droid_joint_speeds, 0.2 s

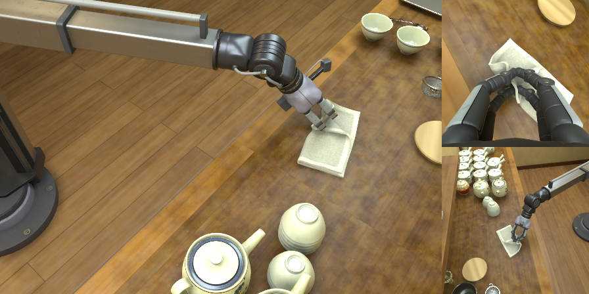R joints -73 290 290 13 -53 50, 366 1166 36, 1 62 -78, 95 25 21, 0, tips 18 -3 147, 18 6 149, -18 9 148, -18 -6 147. Torso joints 758. Camera 1017 854 791, -61 6 -79, 9 100 1

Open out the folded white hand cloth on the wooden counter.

[-0.04, 0.014, 0.014, -0.13, 0.04, 0.22, 1.00, 0.000, 0.000, 0.000, 0.000, 0.000, 0.000, 0.000, 0.000, 0.000, 0.000, 0.000, 0.000, 0.000]
